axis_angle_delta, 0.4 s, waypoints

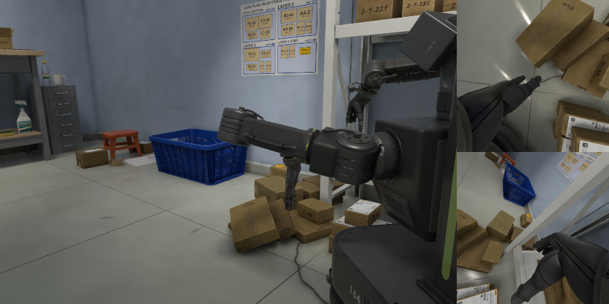R 566 -39 487, 0 0 -100, 100 0 0, 81, tips 13 -10 103, 18 89 104, 3 90 105, -11 90 102, -24 88 86. L 482 168 265, -2 -76 -65, 1 -65 76, 41, tips 58 -73 73, 29 -123 78, 5 -132 82, -19 -123 80, -41 -102 71. Base. Camera -617 555 673, 97 -10 -22, -11 -99 -3

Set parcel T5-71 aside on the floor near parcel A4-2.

right position: 0.0 0.0 0.0; rotation: 0.68 -0.73 0.02 0.1
left position: 0.3 1.1 0.1; rotation: 0.88 -0.25 -0.41 3.6; gripper: 4.1; thumb: -0.1 0.0 0.1; index: 0.0 0.0 0.0; ring: 0.0 -0.1 -0.1; little: 0.0 -0.1 -0.2
base: 0.0 0.0 0.0
